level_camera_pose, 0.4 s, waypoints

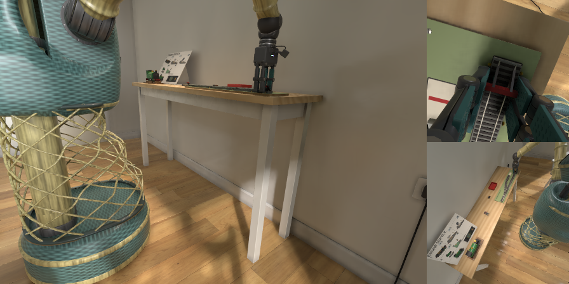R 199 26 849, 0 100 0, -79 0 -62, 31. Base. Camera 855, 1 29 96, 100 -4 0
R550506462500600500421500438031 B500500500

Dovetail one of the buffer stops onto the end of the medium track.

R550506462500600500421500439044
